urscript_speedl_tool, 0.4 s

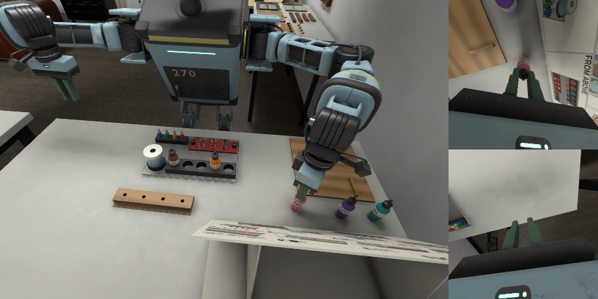R -483 374 601, 0 100 -1, -99 0 15, 19. L 210 464 309, 0 100 0, -59 0 -81, 18. Base. Camera 543, 1 71 70, 100 -2 0

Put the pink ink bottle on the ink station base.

speedl(in_tool([0.000, 0.000, 0.000, 0.00, 0.00, 0.00]), a=5) # right
rq_move(212) # right
speedl(in_tool([-0.109, 0.007, -0.100, 0.00, 0.00, 0.00]), a=5) # left
rq_move(255) # left
set_base([0.000, 0.000, 0.000])
